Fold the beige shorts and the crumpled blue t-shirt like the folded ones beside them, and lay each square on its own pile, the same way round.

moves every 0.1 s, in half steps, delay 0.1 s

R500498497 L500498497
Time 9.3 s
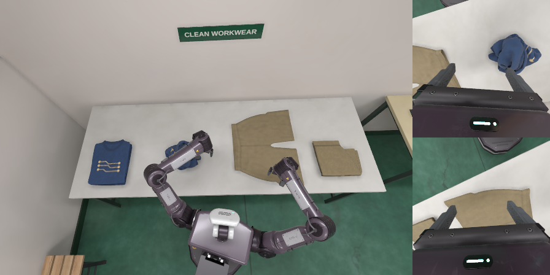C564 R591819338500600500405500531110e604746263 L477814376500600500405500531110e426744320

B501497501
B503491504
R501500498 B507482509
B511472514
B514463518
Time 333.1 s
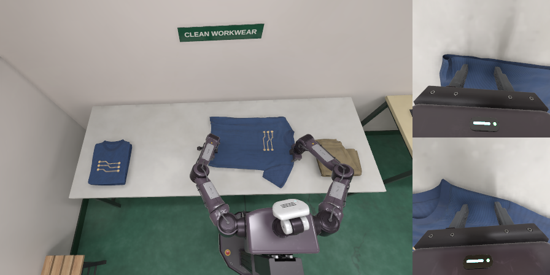C564 R641886393500600500495500400056e665785329 L491886399500600500504500600056e475783333

R500502497 L500504497
R500502497 L500504497
L500504494
R500500497500500500495 L498504496500500500492
R500500497 L500504497
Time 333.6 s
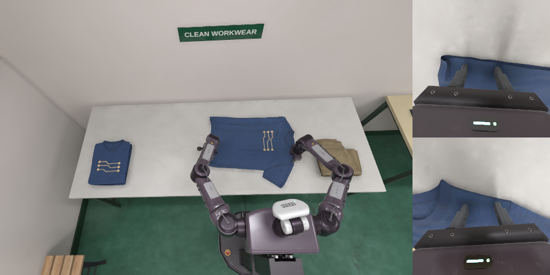C564 R641887393500600500495500400056e665785329 L491887399500600500504500600056e476784333

R500502497
L500502497
R498502499
L498504496500500500503
R500500497500500500493 L498504496500500500497
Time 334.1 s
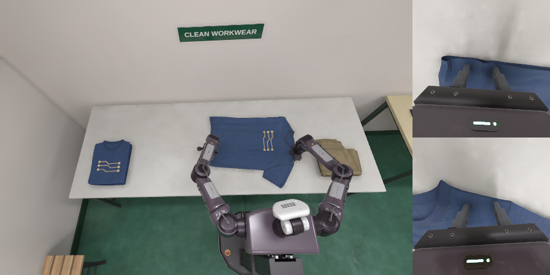C564 R641887393500600500495500400051e664786329 L491888399500600500504500600048e477785334

R498500499
R498502499
hold
R500502497
hold
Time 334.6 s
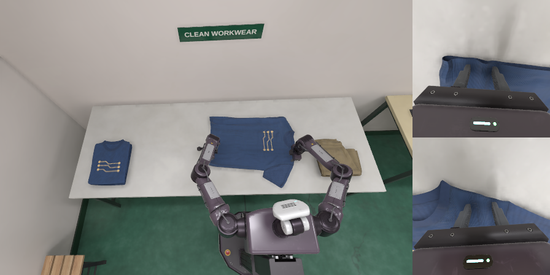C564 R641888393500600500495500400044e664786329 L491888399500600500504500600045e477785334

R500504497500500500497 L501504496500500500494
hold
R500502497
hold
hold
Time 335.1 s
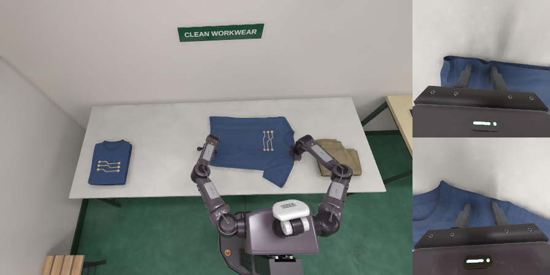C564 R641888393500600500495500400044e664786329 L491888399500600500504500600040e477785334

R500504497
R500504497500500500493 L500502497500500500495
hold
R498502496
L501504496
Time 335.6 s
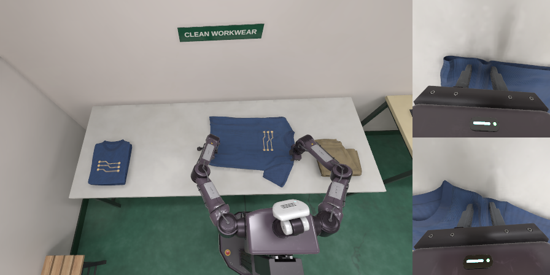C564 R641888393500600500495500400034e664786329 L491888399500600500504500600040e477785334

R500504497500498500503
hold
R500502497498500499497 L500502494500500500496
R500504497
R500504497500500500500 L500504497
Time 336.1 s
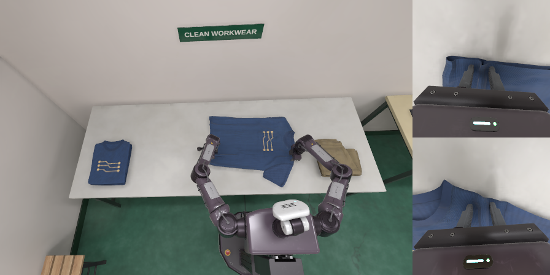C564 R641888393500600500496500400037e663786330 L491888399500600501504499600031e476785334

hold
hold
hold
R500504494500500500494 L500504497500502500494
hold
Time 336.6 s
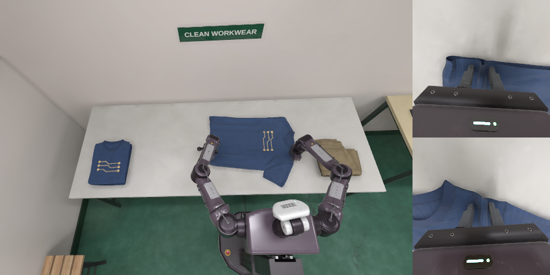C564 R641888393500600500496500400026e663786330 L491888399500600500504500600031e477785334

L500504497500500500500
hold
hold
R501506496
R501506496500500500496 L500504494500500500496
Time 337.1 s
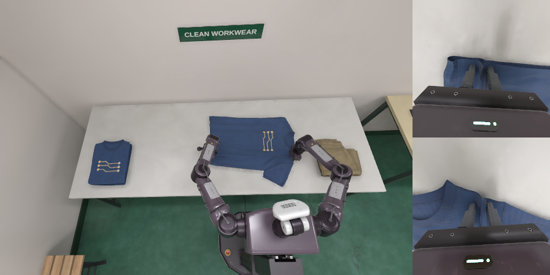C564 R641888393500600500496500400025e664786330 L491888400500600500504500600025e477785334

R501504496
R501504496498500499495
R501504496498500499507
hold
hold
R500506497500500500494 L500504497500500500494
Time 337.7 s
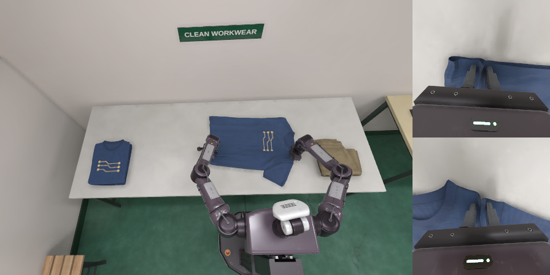C564 R641888393500600500496500400021e663786330 L491888399500600501504499600021e476785334

hold
R501504496
hold
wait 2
R500504497500500500496 L500504494500500500495
hold
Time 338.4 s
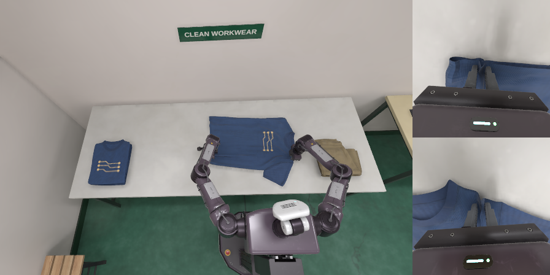C564 R641888393500600500496500400016e664786330 L491888400500600501504499600016e477785334

hold
hold
R500506494500500500494 L500502497497500500494
R500504494500500500494 L498504496497500500494
R501504496 L501504496500500500500
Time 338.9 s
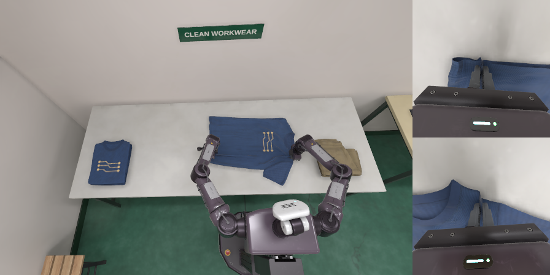C564 R641888393500600501496501400004e664786330 L491888400500600500504500600004e477785334

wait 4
R501506496
hold
R501504496
hold
L498506496
hold
L500504494
hold
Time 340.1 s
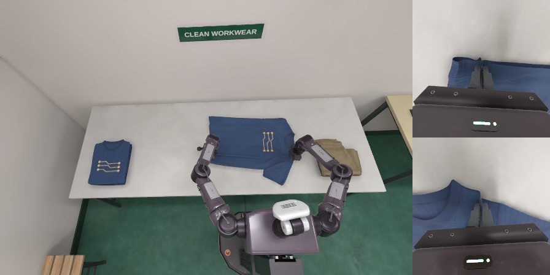C564 R641888393500600501496501400004e664786329 L491888400500600500504500600004e477785334

R501506496
hold
R501504496
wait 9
R501506496
hold
R501504496
hold
hold
hold
hold
hold
hold
hold
hold
R501506496
hold
R501504496
hold
hold
hold
hold
hold
hold
R501506496
hold
R501504496
hold
hold
hold
hold
hold
hold
R500498497 L500498497500500500500
hold
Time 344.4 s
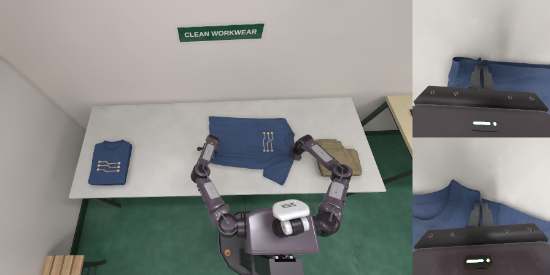C564 R641888393500600500496500400004e664786329 L491888399500600500504500600004e477785334

L500500497
R500500497
R500498497 L500498497
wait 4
R500498497500500500505 L501498496500500500505
hold
